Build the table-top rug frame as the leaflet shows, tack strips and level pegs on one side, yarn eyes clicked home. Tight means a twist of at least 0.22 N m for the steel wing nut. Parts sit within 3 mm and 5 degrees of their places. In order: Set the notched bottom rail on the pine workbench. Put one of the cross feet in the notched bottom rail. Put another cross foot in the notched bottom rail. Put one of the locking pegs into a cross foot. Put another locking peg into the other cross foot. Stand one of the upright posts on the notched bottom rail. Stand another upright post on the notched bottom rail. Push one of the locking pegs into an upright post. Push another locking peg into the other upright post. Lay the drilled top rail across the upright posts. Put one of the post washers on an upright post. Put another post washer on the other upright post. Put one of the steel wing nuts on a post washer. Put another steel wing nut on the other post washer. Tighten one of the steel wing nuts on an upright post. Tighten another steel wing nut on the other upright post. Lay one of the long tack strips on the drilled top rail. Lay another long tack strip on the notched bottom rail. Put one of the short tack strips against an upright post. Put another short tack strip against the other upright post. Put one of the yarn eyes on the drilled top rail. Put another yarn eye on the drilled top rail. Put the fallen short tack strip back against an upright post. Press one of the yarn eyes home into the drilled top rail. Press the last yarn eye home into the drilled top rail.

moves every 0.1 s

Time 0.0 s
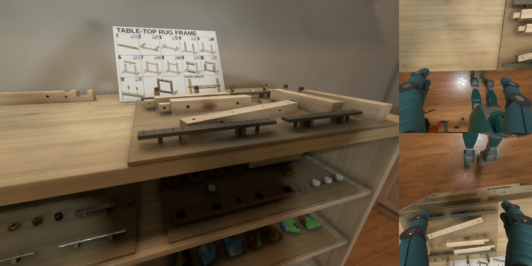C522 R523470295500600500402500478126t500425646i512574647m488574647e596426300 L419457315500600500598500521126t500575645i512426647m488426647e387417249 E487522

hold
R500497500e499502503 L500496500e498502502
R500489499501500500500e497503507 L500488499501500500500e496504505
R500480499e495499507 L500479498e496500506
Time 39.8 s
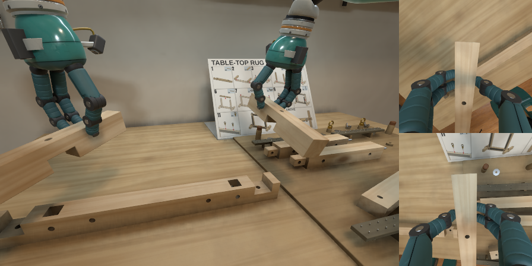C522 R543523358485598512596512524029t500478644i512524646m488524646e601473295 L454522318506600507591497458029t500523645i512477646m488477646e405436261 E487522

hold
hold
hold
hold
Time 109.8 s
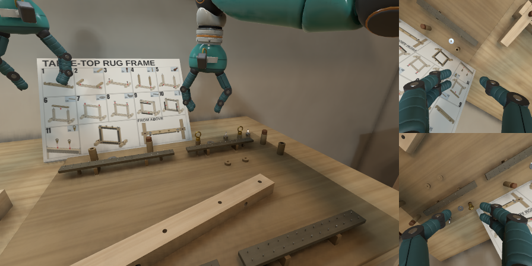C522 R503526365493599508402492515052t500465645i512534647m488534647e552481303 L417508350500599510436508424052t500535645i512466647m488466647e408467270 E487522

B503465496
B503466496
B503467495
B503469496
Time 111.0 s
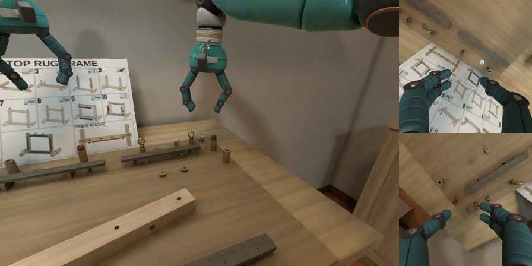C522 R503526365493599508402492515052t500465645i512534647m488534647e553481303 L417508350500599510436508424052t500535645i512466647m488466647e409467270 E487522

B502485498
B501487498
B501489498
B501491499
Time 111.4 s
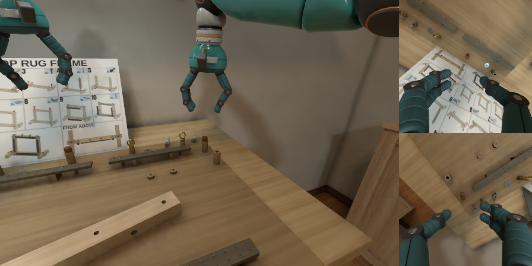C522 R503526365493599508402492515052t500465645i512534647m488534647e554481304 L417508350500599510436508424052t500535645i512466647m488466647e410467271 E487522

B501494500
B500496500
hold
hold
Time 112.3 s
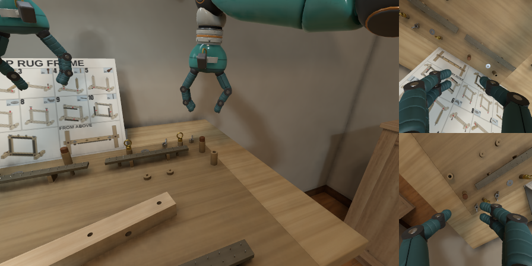C522 R503526365493599508402492515052t500465645i512534647m488534647e554481304 L417508350500599510436508424052t500535645i512466647m488466647e410467271 E487522

R498529500t500510500i500490500m500490500 L499538499t500490500i500510500m500510500
R498537500t500512500i500488500m500488500 L498554499t500495500i500504500m500504500
R498531501t500505499i500496499m500496499 L498555500500499500500t500479494i500516496m500516496
R499518500t500520493i500484495m500484495 L499552499t500495500i500505500m500505500
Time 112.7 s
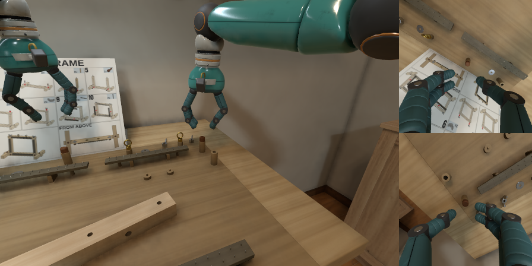C522 R502539365493599507402492516033t500475645i512525647m488525646e553487302 L417528349500600510436508423034t500525644i512475646m488474646e409478269 E487522

R500506500t500505499i500496499m500496499 L499543499t500498501i500503501m500503501
Rt500519493i500484495m500484495 L500525500t500492498i500507499m500507499
R500500500t500494503i500504502m500504502 L500509500t500474488i500521492m500521492
Rt500491504i500506503 Lt500503501i500499500m500499500
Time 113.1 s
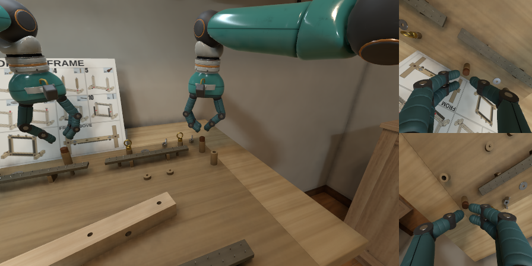C522 R502541365493599508402492516008t500489641i512514643m488514643e552488302 L416540349500600510436508423008t500511641i512486644m488486644e410484269 E487522

Rm500508503 Li500492503m500492503
hold
hold
hold
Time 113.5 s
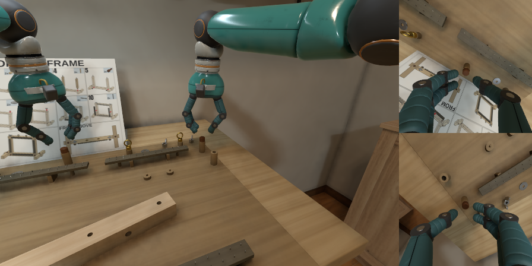C522 R502541365493599508402492516028t500477646i512522647m488521646e552488302 L416540349500599510436508423027t500523645i512479647m488479647e410484269 E487522

L499500500
hold
hold
hold
R500507500 L500507499500499501500
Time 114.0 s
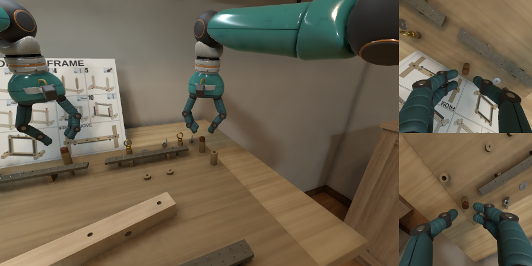C522 R502541365493599508402492516028t500477646i512522647m488521646e552488302 L416540349500599510436508423027t500523645i512479647m488478647e410484269 E487522

R501514499 L501515499
R500517499 L501518499
R500513500 L500514500
R500509500 L500510500
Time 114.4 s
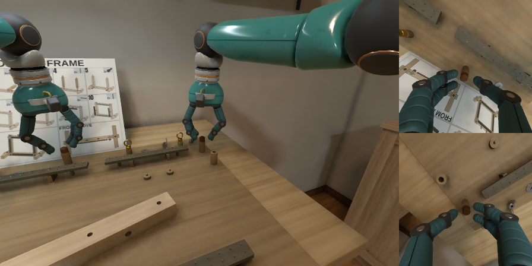C522 R502546365493599508402492516028t500477646i512522647m488521646e552490301 L416546349499599510437507423028t500523645i512479647m488478647e410487268 E487522

R500507500 L501507500
R500504500 L500504500
hold
hold
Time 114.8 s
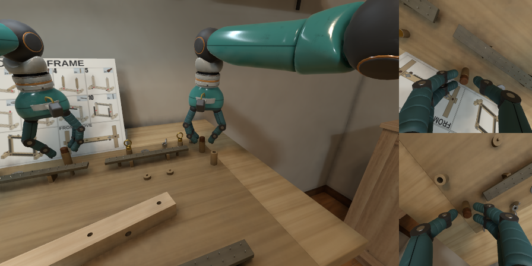C522 R502549365493599508402492516028t500477646i512522647m488521646e552491301 L416549349499599510437507423028t500523645i512479647m488478647e411488268 E487522

hold
Rt500505500i500494500m500496501 Lt500496500i500505500m500505500
hold
Rt500505500i500494500m500495500 Lt500496500i500505500m500505500
Rt500505500i500494500m500494500 Lt500496500i500505500m500505500
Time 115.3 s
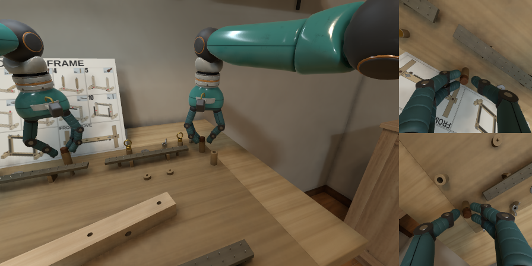C522 R502549365493599508402492516018t500482646i512516647m488517647e552491301 L416549349499599510437507423019t500519645i512483647m488483647e411488268 E487522

Rt500505500i500494500m500494500 Lt500496500i500505500m500505500
Rt500505500i500494500m500494500 Lt500496500i500505500m500505500
Rt500505500i500494500m500494500 Lt500496500i500505500m500505500
Rt500501500i500497500m500494500 Lt500496500i500505500m500505500
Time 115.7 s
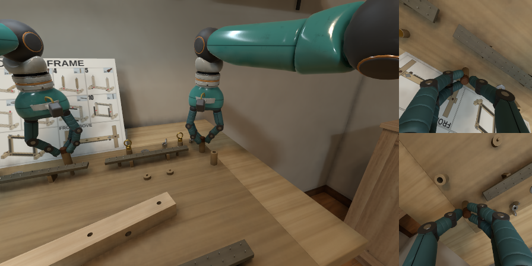C522 R502549365493599508402492516008t500487646i512511647m488512647e552491301 L416549349499599510437507423010t500515645i512488647m488488647e411488268 E487522

Rt500503498i500497498m500497498 Lt500498501i500506500m500506500
Rt500507497i500494497m500495497 Lt500497499i500503499m500503499
Rt500512495i500492496m500493496 Lt500493497i500505497m500505497
Rm500492497 L500500499500500501500t500489495i500507496m500507496
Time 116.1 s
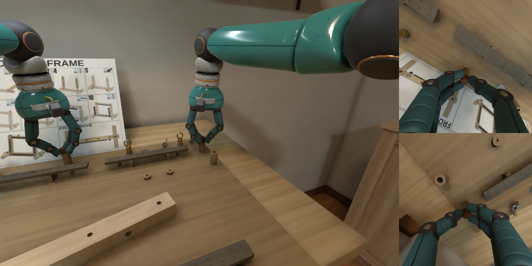C522 R502549365493599508402492516005t500488645i512509646m488511647e552491301 L416549349499599510437507423006t500513645i512491647m488490647e411488268 E487522

R500498500 L500499499t500490495
R500496500m500491497 L500496500t500489495i500507497m500509496
R500490500i500493497 L500491500t500490496
R500483500 L500484500m500510496
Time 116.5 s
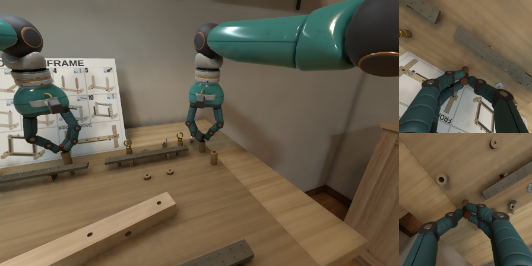C522 R502545365493599508402492516005t500488645i512509646m488511647e552490301 L416546349498599510437507423005t500512645i512491646m488490646e410488268 E487522

R500476500 L500479500
R501472500 L500476500
R507469497500503504500 L501471498501498498500e489486497
R516465490501510510500 L503463493503495496500
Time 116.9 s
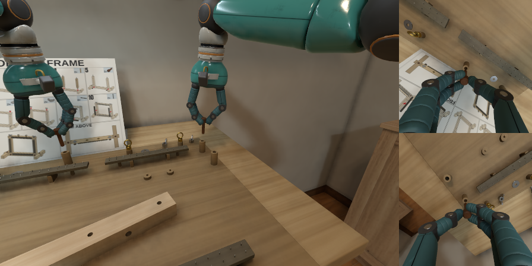C522 R504533364489599508403487519005t500488645i512509646m488511647e556487302 L417534348500599511439509421005t500512645i512491646m488490646e408483268 E487522

R527466484501517516500 L506458486506491493500
R534469479501521520500e568519487 L509456479509486489500
R537472476501523523500 L510456473511482486500
R539471475502525524500 L512454470512480484500
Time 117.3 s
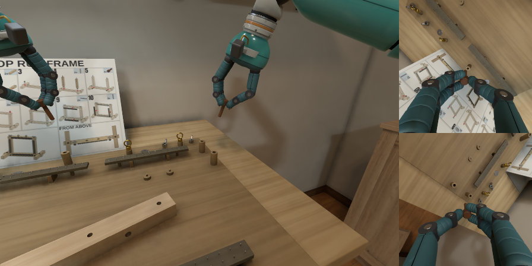C522 R516520356467593517418463544005t500488645i512509646m488511647e584495297 L420517340510596525457527414005t500512645i512491646m488490646e393482257 E487522

R540471474501526525500 L513454469513480483500
R540470473501526525500 L513452469514480483500
R540470473502526525500 L513452469513479483500
R539470473502526525500 L513452470513479482500
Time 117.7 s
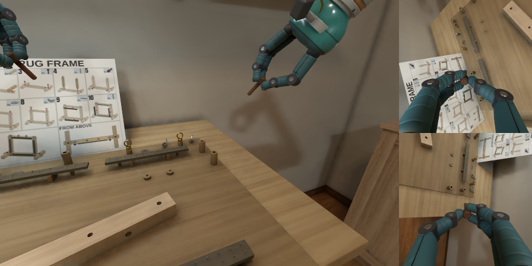C522 R536505344444573540466436569005t500488645i512509646m488511647e609505280 L426493326522583552499553415005t500512645i512491646m488490646e380483242 E487522

R537471475502524524500e530525455 L513453470513479482500
R530476480501520520500 L513453470513479483500
R522483486501515515500 L512455472512480484500
R512490493500508508500 L510461477510484486500
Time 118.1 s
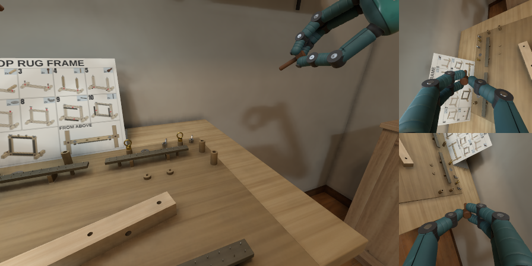C522 R547495337440557556502430572005t500488645i512509646m488511647e618514264 L431474315522567571533563430005t500512645i512491646m488490646e374481233 E487522

L507474483507488490500
R499501501500500500500 L503487492504494495500
R499501501 L501496498501498498500
hold
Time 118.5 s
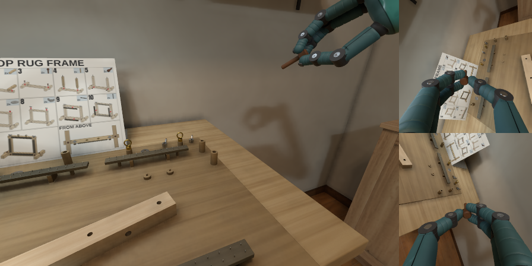C522 R548495336440556558505431572005t500488645i512509646m488511647e619515263 L433467310520560578547564439005t500512645i512491646m488490646e374479232 E487522

Ri500494498m500490496
hold
hold
B500501500
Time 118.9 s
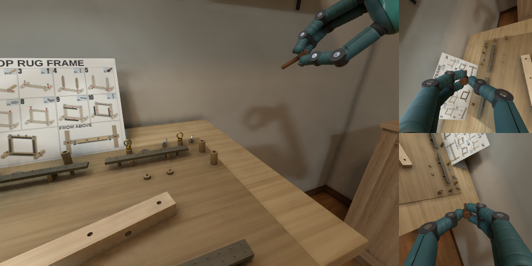C522 R548495336440556558505431572005t500488645i512509646m488511647e619515263 L433467310520560577547563439005t500512645i512491646m488490646e374479232 E487522

B499503500
B499505501
B498507501
B498509501
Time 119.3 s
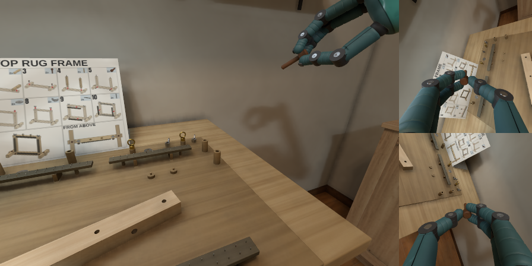C522 R548495336440556557505431572005t500488645i512509646m488511647e619515263 L433467310520560577547563439005t500512645i512491646m488490646e374479232 E487522

B497511501
B496514502
B496516502
B496518502
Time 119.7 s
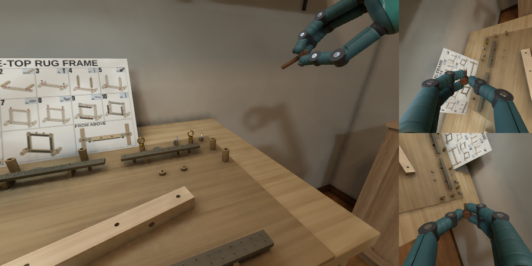C522 R548495336440556558505431572005t500488645i512509646m488511647e620515263 L433467310520560577547563439005t500512645i512491646m488490646e374480233 E487522

B495520503
Li500506498 B494522503
B493524503
B493525503
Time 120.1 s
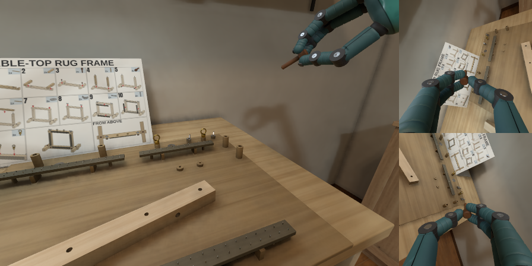C522 R548495336440556557505431572005t500488645i512509646m488511647e618515263 L433467310520560577547563439005t500512645i512491646m488490646e373479232 E487522

B493527504
B493529504
B492530504
B492532504
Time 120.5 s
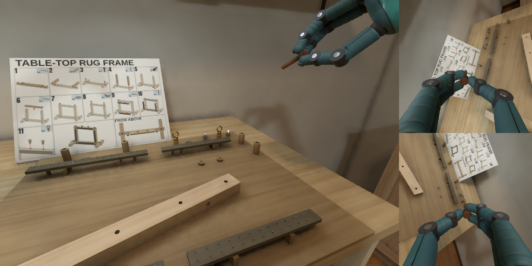C522 R548495336440556557505431572005t500488645i512509646m488511647e620515263 L433467310520560577547563439005t500512645i512491646m488490646e375479233 E487522

B491533504
B491534504
B491535505
B491537505
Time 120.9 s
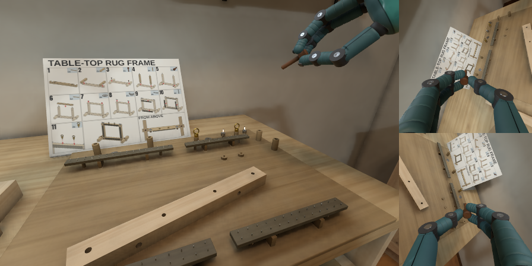C522 R548495336440556557505431572005t500488645i512509646m488511647e620515263 L433467310520560577547563439005t500512645i512491646m488490646e375479233 E487522

B490538505
B490538505
B490538505
B490539505
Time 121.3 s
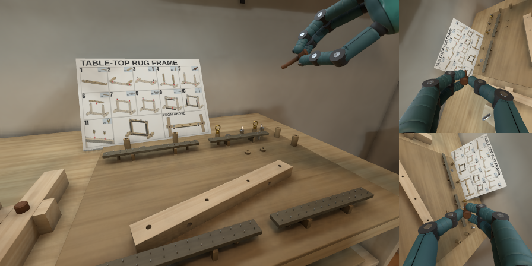C522 R548495336440556558505431572005t500488645i512509646m488511647e621515263 L433467310520560577547563439005t500512645i512491646m488490646e376479233 E487522

B489540505
B489540505
B489540505
B490540505
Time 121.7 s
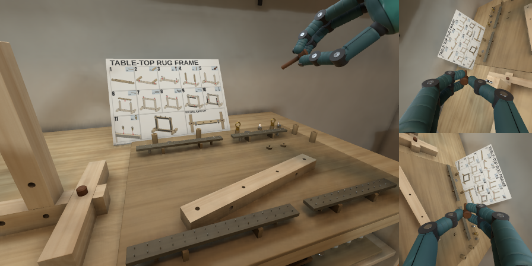C522 R548495336440556558505431572005t500488645i512509646m488511647e619515263 L433467310520560577547563439005t500512645i512491646m488490646e374479232 E487522

B490541505
B490540505
B489539505
B489539505
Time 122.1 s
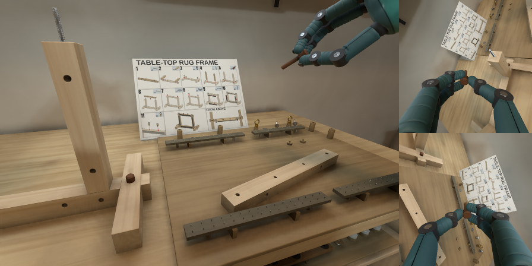C522 R548495336440556557505431572005t500488645i512509646m488511647e621515263 L433467310520560577547563439005t500512645i512491646m488490646e376479233 E487522

B490538505
B490538505
Ri500495499m500489495 B490537505
B491536505
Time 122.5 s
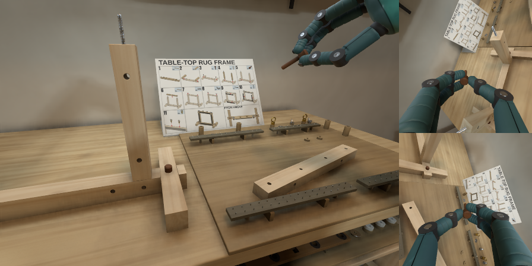C522 R548495336440556557504431572005t500488645i512509647m488511647e621515263 L433467310520560577547563439005t500512645i512491646m488490646e376479233 E487522

B491534505
B491533504
B492532504
B492531504
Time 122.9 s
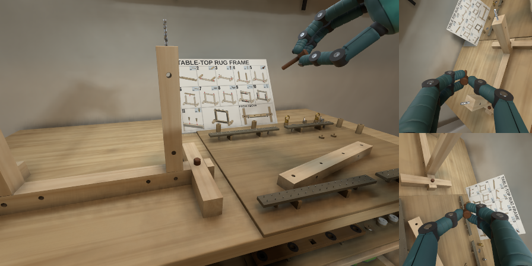C522 R548495336440556558505431572004t500488645i512509647m488510646e620515263 L433467310520560577547563439005t500512645i512491646m488490646e375480233 E487522

B492529504
B493528503
B494526503
B494524503
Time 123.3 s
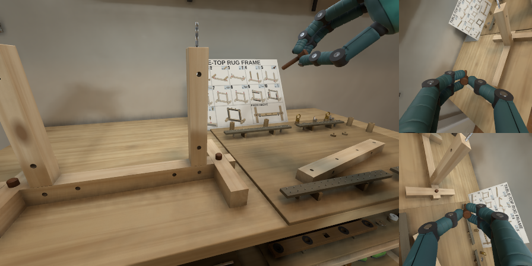C522 R548495336440556558505431572004t500488645i512509647m488510646e620515263 L433467310520560577547563439005t500512645i512491646m488490646e375479233 E487522

B494522503
B494521503
B495519503
B496516502
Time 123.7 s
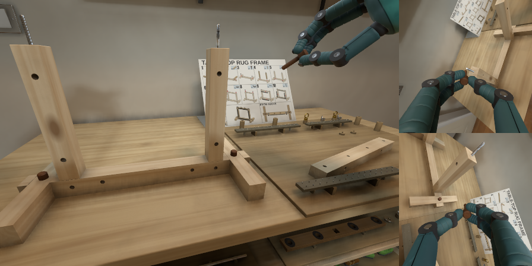C522 R548495336440556558505431572004t500488645i512509647m488510646e619515263 L433467310520560577547563439005t500512645i512491646m488490646e374480232 E487522

B497514502
B497512501
B497510501
B498507501
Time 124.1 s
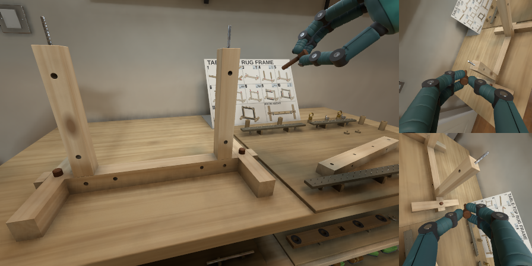C522 R548495336440556558505431572004t500488645i512509647m488510646e619515263 L433467310520560577547563439005t500512645i512491646m488490646e374479232 E487522

B499505501
B499503500
hold
hold
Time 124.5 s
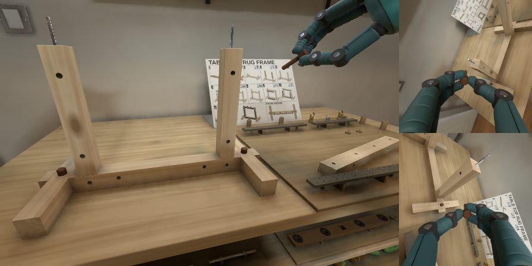C522 R548495336440556558505431572004t500488645i512509647m488510646e619515263 L433467310520560577547563439005t500512645i512491646m488490646e374480232 E487522

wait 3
Ri500494498m500490496
hold
hold
E504498
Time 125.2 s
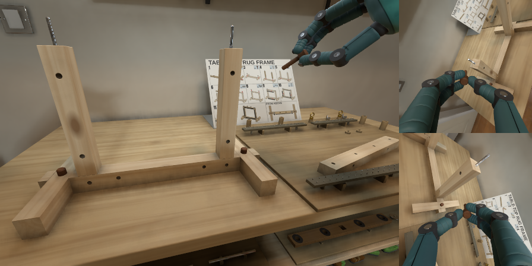C522 R548495336440556558505431572004t500488645i512509647m488510647e619515263 L433467310520560577547563439005t500512645i512491646m488490646e374479232 E487522

E520489
E540478
E552471
E543476
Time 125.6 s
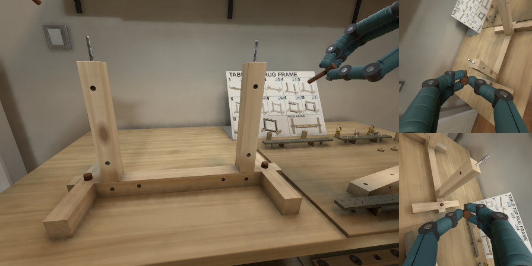C518 R562496329448556565514431571004t500488645i512509647m488510647e622516247 L444468318530560574539563433005t500512645i512491646m488490646e375481248 E495518

hold
hold
hold
hold
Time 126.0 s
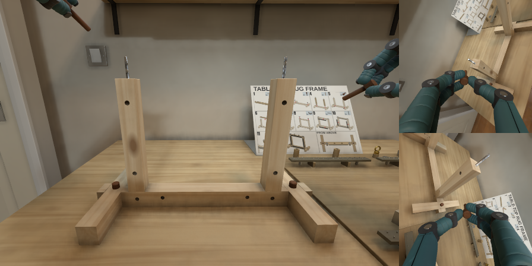C515 R571497323454556569520431569004t500488645i512509647m488510647e623517236 L452470322536560571533563430005t500512645i512491646m488490646e378482259 E500515

hold
hold
L501505500497506506500
L502510500494513512500i500505499m500510496
L504514501491519517500
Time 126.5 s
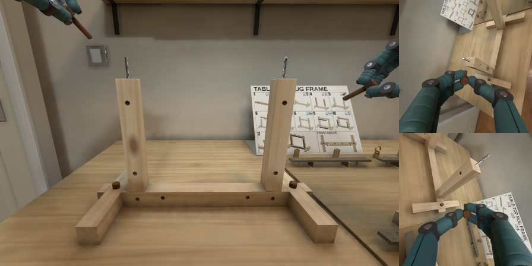C515 R571497323454556569520431569004t500488645i512509647m488510647e623517236 L453473322537568563515562423005t500512645i512491647m488490646e378481260 E500515

L505517501489523521500
L505518501488525522500
L505519501488525522500e518482520
L506519501488525523500e517473517
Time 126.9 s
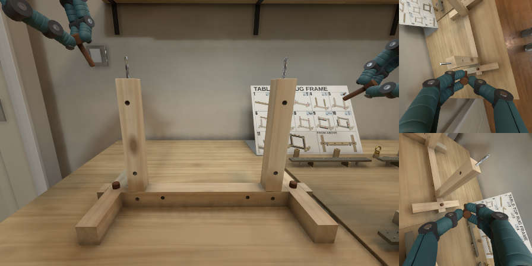C515 R571497323454556569520431569004t500488645i512509647m488510647e623517236 L455482322529589536466544417005t500512645i512491647m488490646e385474268 E500515

L506519501489525523500e517466515
L506518501489525522500e520466515
L506520501488525522500e525470517
L507519500488525522500e529471517
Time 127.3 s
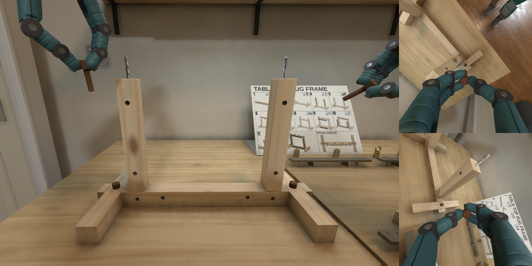C515 R571497323454556569520431569004t500488645i512509647m488510647e623517236 L458490322506599512427513433005t500512645i512491647m488490646e394460275 E500515

L507521500488524522500e532473516
L507521500489524523500e536475515
L507520500489525523500e539477514
L507521500488525522500e542478513
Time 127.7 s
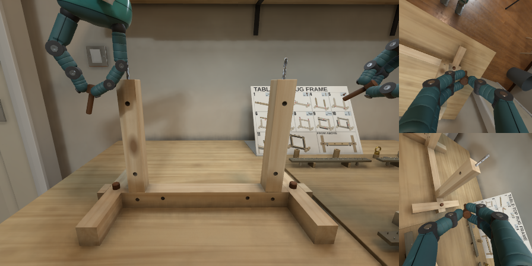C515 R571498323454556569520431569004t500488645i512509647m488510647e623517236 L460499321473596499410475466005t500512645i512491647m488490646e409449282 E500515

L507522500488525522500e544481511
L507521499489525522500e546483509
L507521498489525522500e549485506
Ri500494497m500491496 L506522499489525522500e551489504
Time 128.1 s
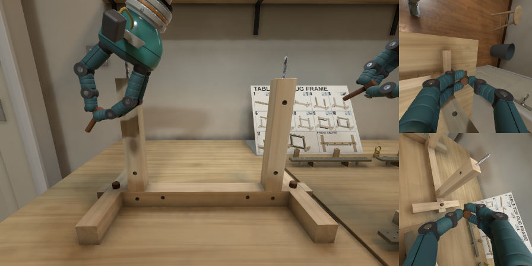C515 R571497323454556569520431569004t500488645i512509647m488510647e623517236 L462507321446584498416446501005t500512645i512491647m488490646e430442286 E500515

L507521499489525523500i500506497e554492501
L506523498488524523500e552500500
L506522498488525522500e550504498
L506521498489525522500e543510498
